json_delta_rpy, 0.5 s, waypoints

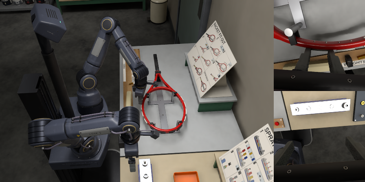R 306 -387 345, 0 0 -100, 0 -100 0, 110. L 372 141 78, -1 0 -100, -28 -96 0, 35. Base. Camera 322 -901 1231, 2 70 -72, 100 -6 -3

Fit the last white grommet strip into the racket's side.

{"right": {"position": {"x": 0.2, "y": 0.2, "z": 0.1}}, "left": {"position": {"x": -0.1, "y": -0.5, "z": 0.1}, "rotation": {"roll": 0.0, "pitch": -0.3, "yaw": 0.5}, "grip": 0.45}, "base": {"forward": 0.4, "left": -0.2, "turn_left": 0.0}}
